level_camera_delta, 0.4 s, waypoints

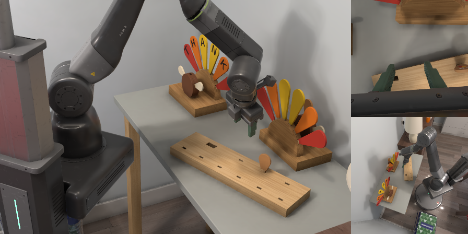R 213 806 1329, 13 91 40, 57 26 -78, 55. Base. Camera 934, 1 51 86, 100 -1 0

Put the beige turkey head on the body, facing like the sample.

R553513408452475510500
